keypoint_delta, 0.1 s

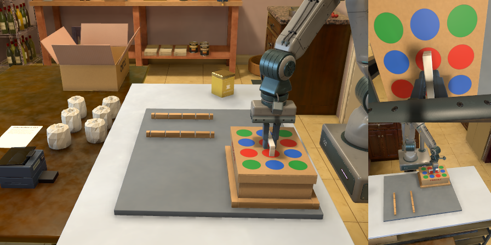R 232 508 924, 0 100 0, -100 0 4, 12. Base. Camera 632, 0 43 90, 100 0 0

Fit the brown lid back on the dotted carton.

R500515500495500500504500500 B500500500
